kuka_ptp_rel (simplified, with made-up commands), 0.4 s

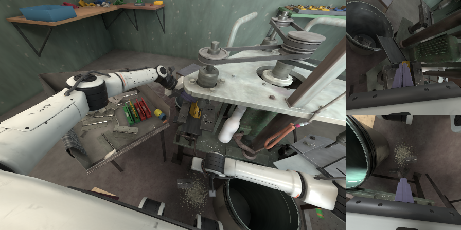R joints 53 26 -97 102 -142 75 87, 386 -73 427, 23 0 -97, 0 100 0, 0. L joints 78 17 -97 39 133 -47 8, 690 45 613, 27 -66 -70, 0 -73 68, 1. Torso joints 113. Head 15 48. Camera 146 20 1080, 65 17 -74, 26 -97 0

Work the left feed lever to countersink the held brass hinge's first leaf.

R: PTP_REL {A1 1.26, A2 0.88, A3 0.98, A4 3.91, A5 1.12, A6 3.08, A7 0.78}
R: GRIP(0.3)
L: PTP_REL {A1 -0.37, A2 0.23, A3 0.04, A4 0.45, A5 -0.16, A6 0.45, A7 -0.06}
L: GRIP(0.5)
